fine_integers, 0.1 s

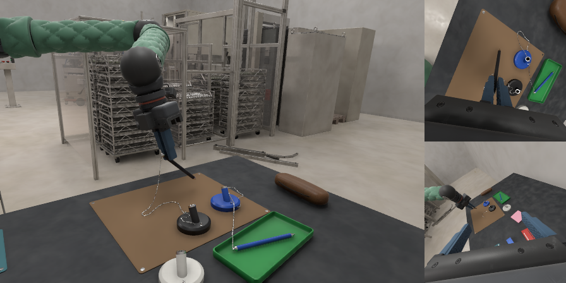R 675 -363 312, 67 62 -42, 59 -78 -20, 110. L 826 75 117, 27 9 -96, 91 -36 22, 8. Camera 1083 -494 333, -25 93 -28, 96 27 4
67453,-36315,31191,-22110,-5905,-12977,11000,82576,7503,11660,24924,17238,4215,768

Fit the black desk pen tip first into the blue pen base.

67455,-36343,31150,-22119,-5907,-12989,11000,83971,8750,12974,24009,16659,2480,0
